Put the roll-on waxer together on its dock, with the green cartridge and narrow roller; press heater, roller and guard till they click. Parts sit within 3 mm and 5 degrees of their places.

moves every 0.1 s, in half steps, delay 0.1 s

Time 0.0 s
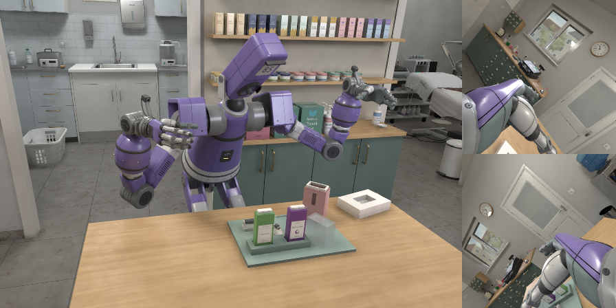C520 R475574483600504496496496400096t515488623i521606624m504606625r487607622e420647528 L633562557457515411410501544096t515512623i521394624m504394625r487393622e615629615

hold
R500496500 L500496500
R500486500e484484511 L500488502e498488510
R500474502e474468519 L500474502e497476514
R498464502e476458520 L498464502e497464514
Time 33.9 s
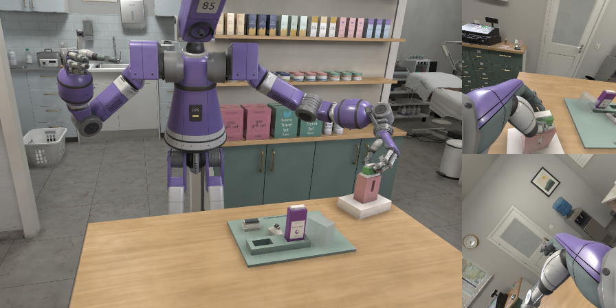C520 R409529499594503465465496406096t515488623i521606624m504606625r487607622e363594575 L622611514441575470452498588019t516472624i524438625m507437625r490456556e583580598

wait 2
L500500500t501493498i499504499m500503499
Lt501500500i500501500m500501500
Lt500501500i500499500m500499500
Lt500501500i500498500m500498500
Lt500501500i500497500m500497500
Lt500502500i500497500m500497500
Lt500507500i500491500m500491500r500502504
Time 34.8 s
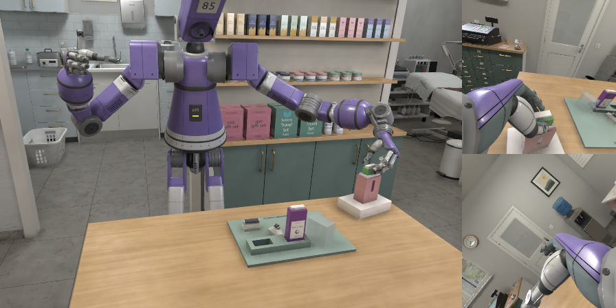C520 R409529499594503465465496406096t515488623i521606624m504606625r487607622e363594575 L622611514441575470452498588026t516475624i524434626m507434625r490456556e583580598

Lt500510500i500488500m500488500r500503506
Lt499507500r500503507
Lr500501505
Lr500500504
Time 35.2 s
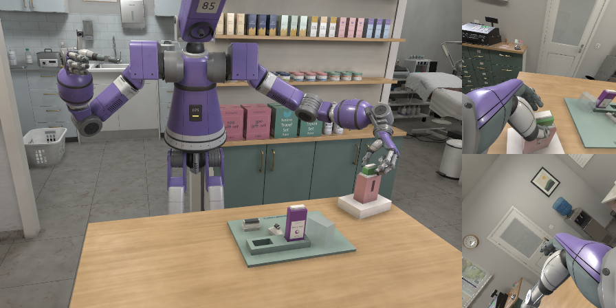C520 R409529499594503465465496406096t515488623i521606624m504606625r487607622e363594575 L622611514441575470452498588045t515483624i524423626m507423626r490460562e583580598

hold
Lm499500500r500500502
hold
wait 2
L504494503
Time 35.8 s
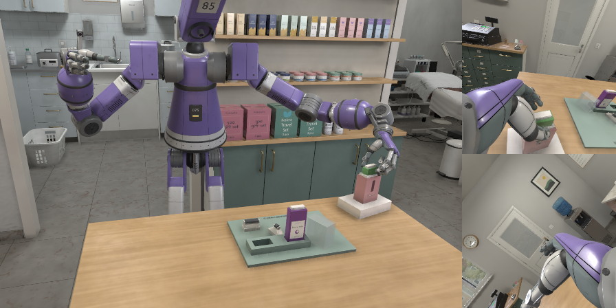C520 R409529499594503465465496406096t515488623i521606624m504606625r487607622e363594575 L622611514441575470452498588046t515484624i524422626m506422626r490460566e583580598

L509486506
L519472510
L528458513
L534450517
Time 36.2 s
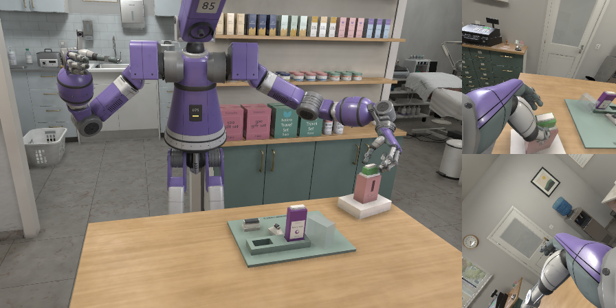C520 R409529499594503465465496406096t515488623i521606624m504606625r487607622e363594575 L626604517441575470452498588046t515484624i524422626m506422626r490460566e585576597

L534452517
L528458515
L520470512
L513482507
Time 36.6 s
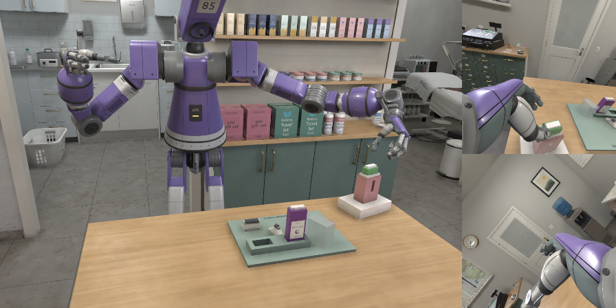C520 R409529499594503465465496406096t515488623i521606624m504606625r487607622e363594575 L631596520441575470452498588046t515484624i524422626m506422626r490460566e588569595

hold
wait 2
Lt500501500i500499500m500501499
Lt500507501i498492501m500511495
Lt500517501i495482501m499526480
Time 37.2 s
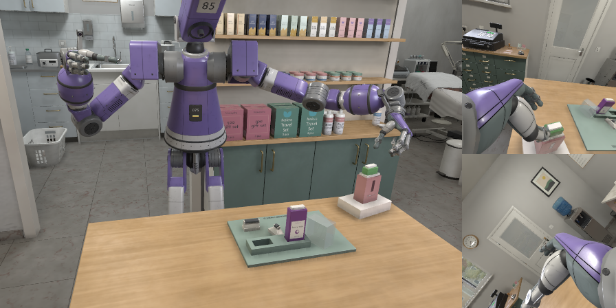C520 R409529499594503465465496406096t515488623i521606624m504606625r487607622e363594575 L632595520441575470452498588047t515484624i524422626m506423625r490460566e588568595

Lt500523499i494477498m500531461
Lt500521498i493482497m500519462
Li496490497m501506473
hold
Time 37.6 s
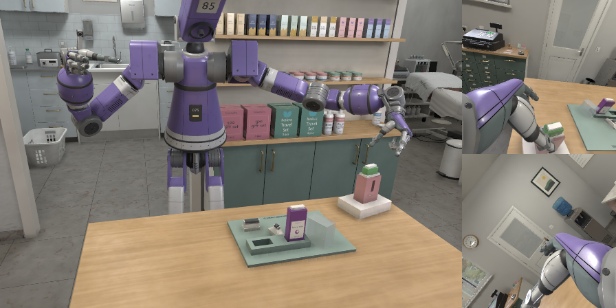C520 R409529499594503465465496406096t515488623i521606624m504606625r487607622e363594575 L632595520441575470452498588068t515509624i516396624m506455583r490460566e588568595

Lm501501494
hold
Lm500501499
hold
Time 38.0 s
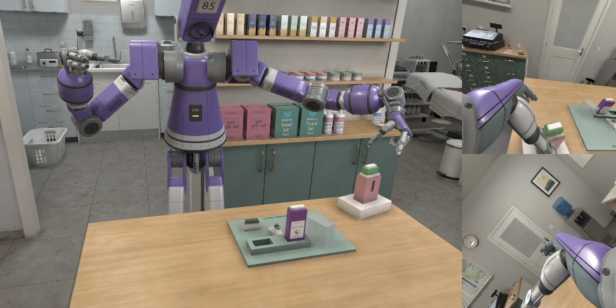C520 R409529499594503465465496406096t515488623i521606624m504606625r487607622e363594575 L632595520441575470452498588070t515512623i515399625m506457574r490460566e588568595

L498500500t500491502i499502501
L487502495500494500500t500486502i499507501
L473504491500488500500t500484501i500511500
L456508486500482498500t500488500i500510499
L441508481500476498500t500489500i500508499
